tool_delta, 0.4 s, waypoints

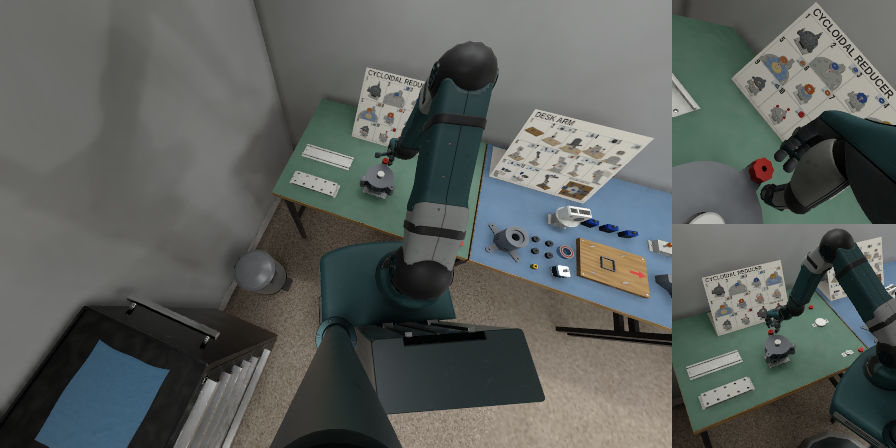R 231 796 610, 0 100 0, 15 0 99, 29, tips 15 25 124, 21 70 126, 4 66 124. Base. Camera 927, 0 93 36, 100 0 0

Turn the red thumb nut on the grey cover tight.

R537507501500500492501t501500500i500499500m500503501 B500500499
